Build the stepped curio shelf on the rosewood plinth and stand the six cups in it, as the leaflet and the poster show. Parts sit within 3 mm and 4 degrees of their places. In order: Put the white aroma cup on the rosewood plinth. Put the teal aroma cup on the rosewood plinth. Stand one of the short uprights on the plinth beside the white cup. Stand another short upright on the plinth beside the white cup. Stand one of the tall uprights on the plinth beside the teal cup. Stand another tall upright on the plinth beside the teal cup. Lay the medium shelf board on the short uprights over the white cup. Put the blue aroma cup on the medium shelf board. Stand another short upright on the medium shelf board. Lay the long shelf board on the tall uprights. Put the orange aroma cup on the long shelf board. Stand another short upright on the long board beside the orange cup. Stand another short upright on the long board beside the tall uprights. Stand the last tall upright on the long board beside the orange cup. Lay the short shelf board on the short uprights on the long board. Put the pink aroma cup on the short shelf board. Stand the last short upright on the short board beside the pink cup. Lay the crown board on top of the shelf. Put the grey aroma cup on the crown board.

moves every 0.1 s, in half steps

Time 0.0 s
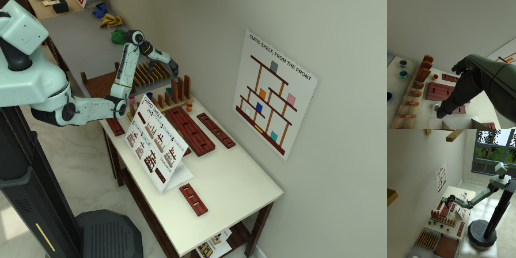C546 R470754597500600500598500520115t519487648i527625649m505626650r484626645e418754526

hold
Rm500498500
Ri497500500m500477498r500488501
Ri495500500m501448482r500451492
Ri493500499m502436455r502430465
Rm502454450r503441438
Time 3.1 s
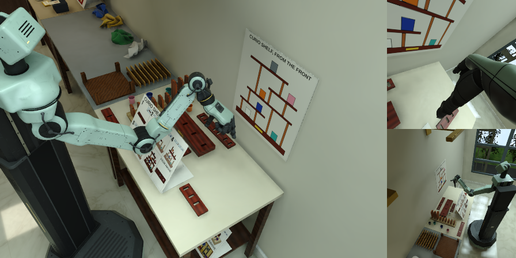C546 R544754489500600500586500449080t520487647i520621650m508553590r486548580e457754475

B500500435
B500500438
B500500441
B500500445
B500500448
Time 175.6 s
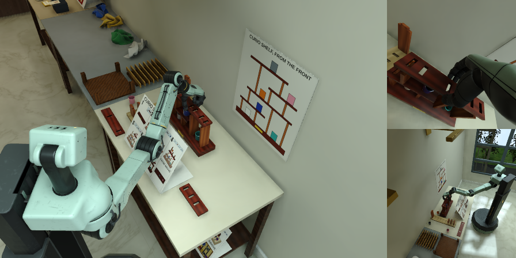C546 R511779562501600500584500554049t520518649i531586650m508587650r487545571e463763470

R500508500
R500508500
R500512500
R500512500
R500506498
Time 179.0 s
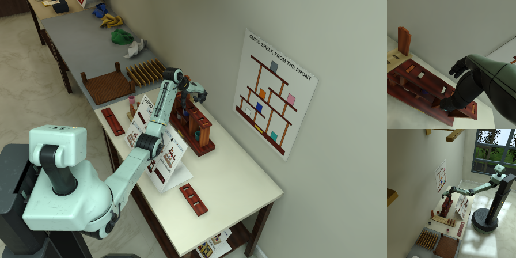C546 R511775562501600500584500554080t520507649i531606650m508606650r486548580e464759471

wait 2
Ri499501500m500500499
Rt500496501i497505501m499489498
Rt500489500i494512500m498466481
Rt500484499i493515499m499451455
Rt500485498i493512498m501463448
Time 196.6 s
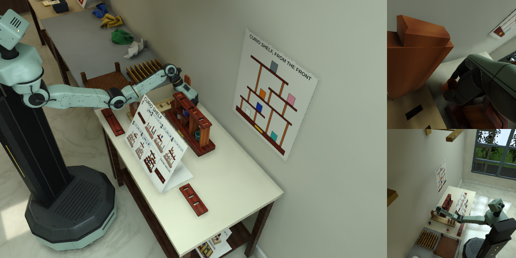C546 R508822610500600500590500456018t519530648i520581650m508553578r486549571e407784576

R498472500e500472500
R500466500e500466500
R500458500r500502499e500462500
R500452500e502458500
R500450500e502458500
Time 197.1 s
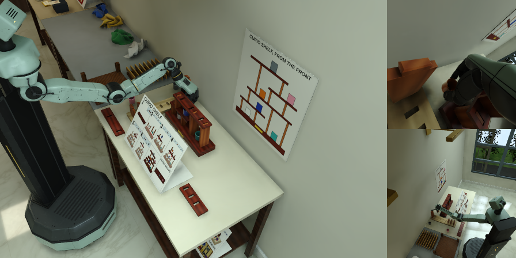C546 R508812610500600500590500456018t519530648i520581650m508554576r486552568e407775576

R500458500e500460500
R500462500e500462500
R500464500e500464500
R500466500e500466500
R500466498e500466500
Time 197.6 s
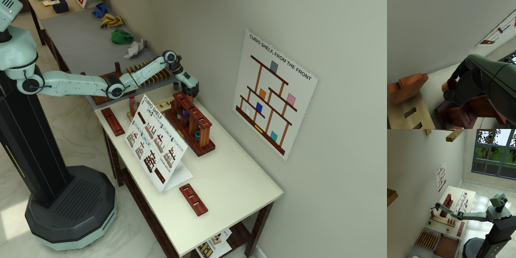C546 R508800610500600500590500456018t519530648i520581650m508554576r486552568e407764576

R500466498e498466498
R500462500e500462500
R498462500e500462500
R498462500e498462500
R500460500e500460500
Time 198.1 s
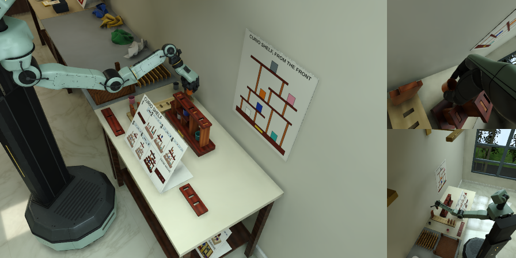C546 R508790610500600500590500456018t519530648i520581650m508554576r486552568e407754576

R500460500e500460500
R500460500e500460500
R500462500e500462500
R500462500e500462500
R500462500e500462500
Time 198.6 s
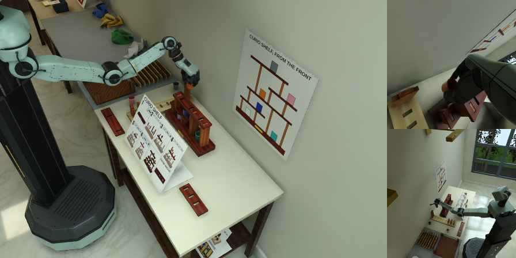C546 R508779610500600500590500456018t519530648i520581650m508554576r486552568e407743576

R500460500e500462500
R500460498e500462500
R500460498e500462500
R500466500e498464500
R498466500e498464500
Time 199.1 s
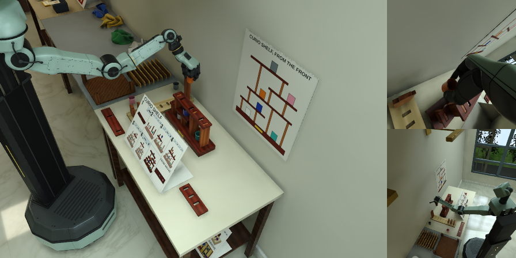C546 R508769610500600500590500456018t519530648i520581650m508554576r486552568e407732576

R498460500e500460500
R500456500e500458500
R500456500e500458500
R500460500e500460500
R500460500e500460500
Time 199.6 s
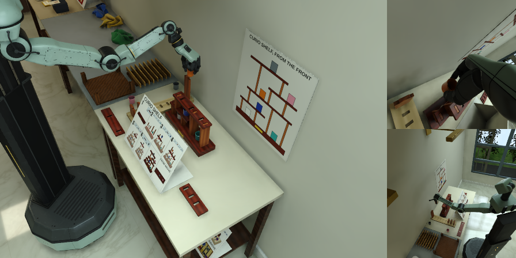C546 R508757610500600500590500456018t519530648i520581650m508554576r486552568e407721576

R500458500e500460500
R500460500e500462500
R500466498e500464500
R500464498e500464500
R500462500e500464500
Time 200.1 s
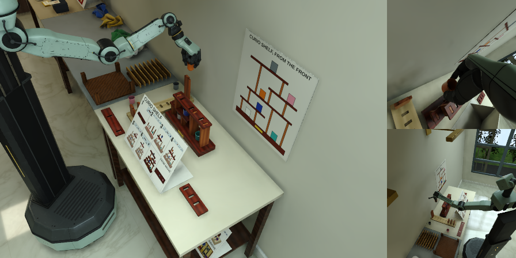C546 R508747610500600500590500456018t519530648i520581650m508554576r486552568e407711576

R500464500e500464500
R498462500e500462500
R498462500e498462500
R500462500e500462500
R500462500e500462500
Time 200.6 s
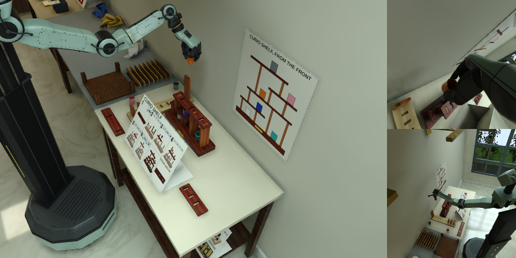C546 R508736610500600500590500456018t519530648i520581650m508554576r486552568e407700576

R500460500e500462500
R500464500e500464500
R500468498e500466500
R500474498e498468498
R500482500e498476498
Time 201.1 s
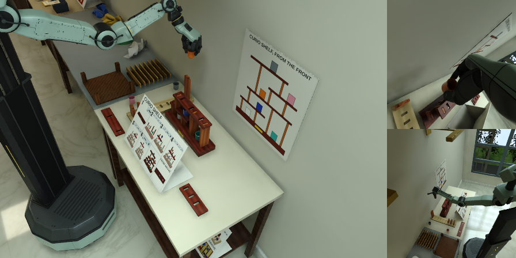C546 R508728610500600500590500456018t519530648i520581650m508554576r486552568e407690576

R498490500e498486500
hold
R500496500
hold
hold
hold
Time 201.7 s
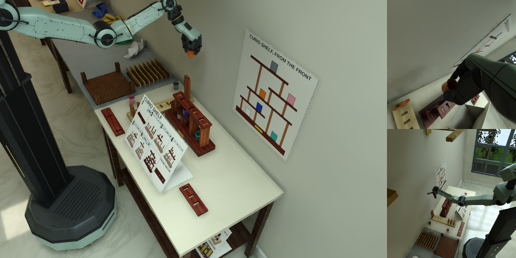C546 R508727610500600500590500456018t519530648i520581650m508554576r486552568e407689576

R499510486500492500500
R497524472500482500500
R496540458500474500500
R496548450500468500500
R494554444500464500500
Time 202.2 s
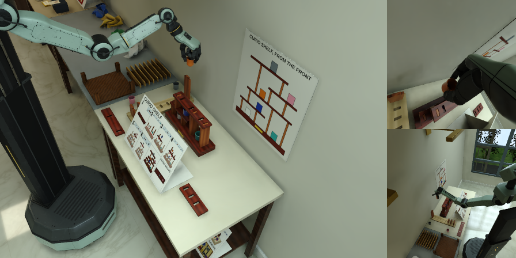C546 R507737600500600499597500477018t519530648i520581650m508554576r486552568e403701567

R494554444502464500500
R494554444502466500500
R496554446500466500500
R496554446500464500500
R494554444502464500500t503513497i501488497m500501500
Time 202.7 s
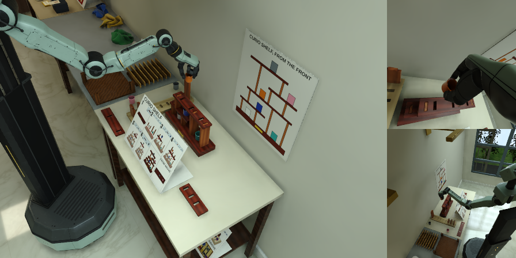C546 R506752585500600499599500512018t520530648i520581650m508554576r486552568e397714552

R494558444502464500500
R496560446500466500500
R496560450500470500500
R496558458500474500500
R497548472502482500500
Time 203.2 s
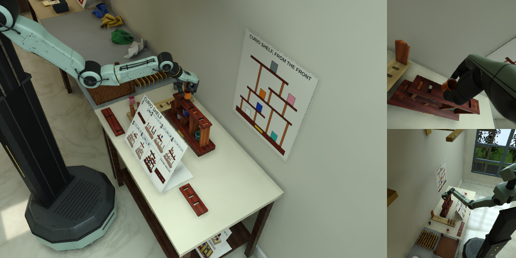C546 R505768572500600500592500540018t521530648i520581650m508554576r486552568e395719541

R499534486502490500500
R498518494
hold
Rt500513497
hold
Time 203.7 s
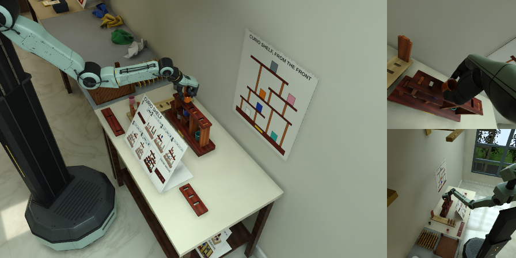C546 R505772571500600500591500542018t521530648i520581650m508554576r486552568e394719539

hold
R498508500
R498516500498500498500
R498516500
R500512500
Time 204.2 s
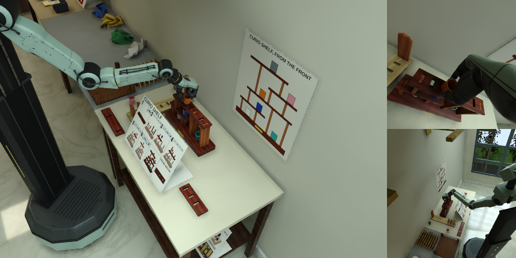C546 R504774571501600499591499542018t520530648i520581650m508554576r486552568e394720540

hold
R500502500
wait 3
Rt500506499i501494499
Rt499500500i500499500
Rt500499500i500501500
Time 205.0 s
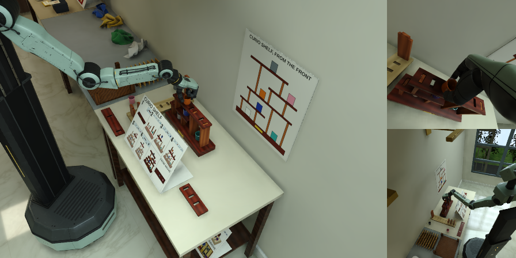C546 R504775571501600499591499542020t520528649i520582650m508554576r486552568e394720540

hold
Rt501500500i500501500
Rt501499500
Rt500495500i499505500m500500501r500500501
Rt499491500i499510500m500499506r500498505
